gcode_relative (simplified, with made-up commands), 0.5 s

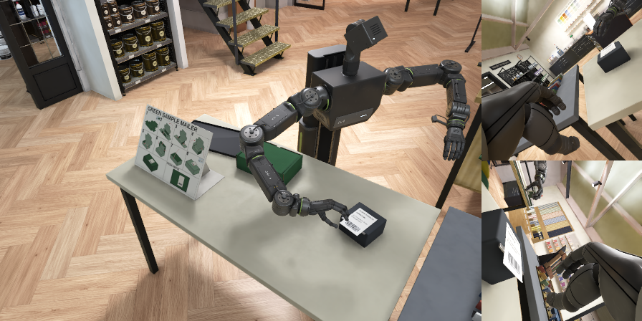R 549 -352 142, 65 45 -61, 2 79 61, 31, tips 12 18 105, 18 61 106, 3 61 105, -10 61 102, -24 64 92. L 444 217 155, 30 -30 -91, -64 65 -42, 44, tips 13 -11 105, 18 -68 105, 4 -68 105, -11 -68 102, -23 -70 92. Base. Camera 1152 -908 1023, -74 27 -62, 37 93 -5

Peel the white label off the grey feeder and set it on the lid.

T1 G91 G1 X3.8 Y14.3 Z-43.7 A8.2 B-5.0 C6.4 S18.7
T1 M100 (thumb) 0.6 6.5 -0.5
T1 M100 (index) 0.0 -5.7 -1.0
T1 M100 (middle) 0.0 -4.3 0.3
T1 M100 (ring) 0.0 -3.8 0.0
T1 M100 (little) -0.1 -3.9 0.0
T2 G91 G1 X0.0 Y0.0 Z0.0 A0.0 B0.0 C0.0 S43.6
